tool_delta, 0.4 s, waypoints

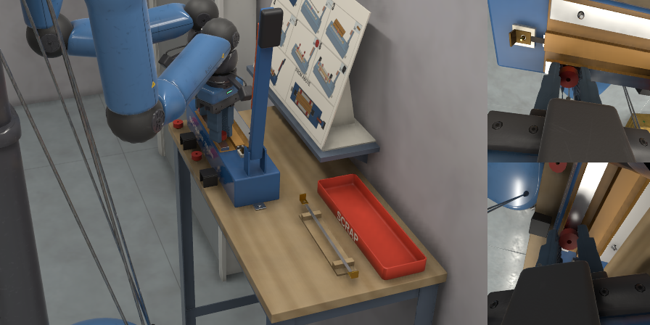R -46 875 1516, 0 100 0, 66 0 75, 23. L -88 876 1639, 0 100 0, 33 0 -94, 23. Base. Camera 974, 0 53 85, 100 0 0

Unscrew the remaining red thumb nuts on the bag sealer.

R499500500500500413510 L499500499500500413510 B500500500
